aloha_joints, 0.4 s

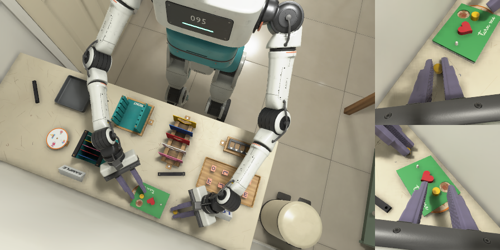R joints 52 20 -51 68 -118 49 -18, 681 -45 859, 50 53 -68, 73 -69 0, 38. L joints 55 19 -47 45 -98 52 -51, 704 115 820, 42 -58 -70, -80 -60 1, 17. Torso joints 371. Base. Camera 614 129 1789, -26 -9 -96, -33 94 0
[0.969, 0.333, -0.826, 0.786, -1.714, 0.909, -0.898, 0.13, 0.903, 0.353, -0.884, 1.183, -2.068, 0.861, -0.317, 0.30, 0.371, 0.000, 0.000, 0.000]

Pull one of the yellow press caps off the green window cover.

[0.967, 0.324, -0.824, 0.765, -1.709, 0.903, -0.917, 0.29, 0.905, 0.351, -0.885, 1.180, -2.065, 0.863, -0.320, 0.30, 0.371, 0.000, 0.000, 0.000]
